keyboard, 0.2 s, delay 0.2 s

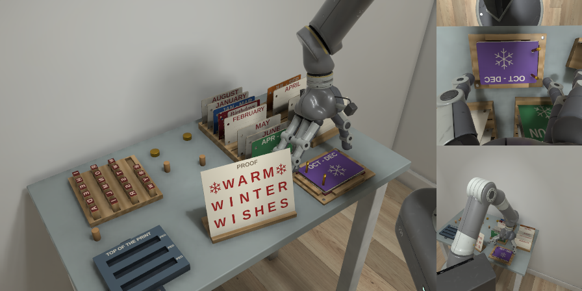R 243 645 823, 10 97 -21, -86 -2 -51, 146, tips 0 -86 176, 30 124 157, 0 84 178, -30 124 158. Base. Camera 692, -1 60 80, 100 2 0

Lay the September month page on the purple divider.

> d1 r43 w10 i4 j3 x1
